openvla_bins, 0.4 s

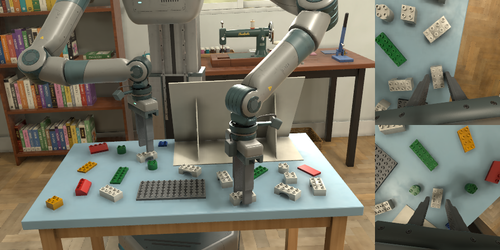R -138 67 1264, 4 93 36, -54 -28 79, 46. L 147 183 1004, 4 93 36, 29 33 -90, 46. Base. Camera 557, -5 -93 -36

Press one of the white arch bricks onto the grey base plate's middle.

128 128 128 128 128 128 91 128 128 128 128 128 128 0 128 128 128
